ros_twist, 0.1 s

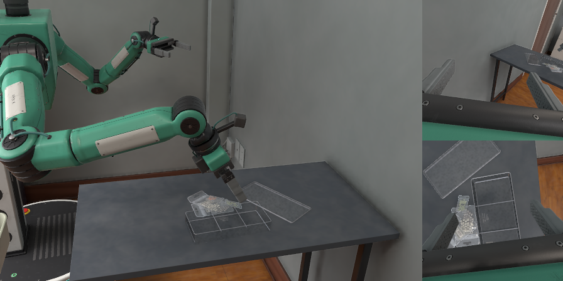R 543 -747 876, 50 0 -87, 0 -100 0, 110. L 604 47 1015, 56 -82 -7, -83 -56 -7, 110. Camera 232 -1520 1372, 29 86 -42, 95 -30 2

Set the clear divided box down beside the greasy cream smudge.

right_twist: {linear: {x: 0.002, y: 0.000, z: -0.095}, angular: {x: 0.00, y: 0.00, z: 0.00}}
right_gripper: {position: 0.110}
left_twist: {linear: {x: 0.000, y: 0.000, z: 0.000}, angular: {x: 0.00, y: 0.00, z: 0.00}}
left_gripper: {position: 0.110}
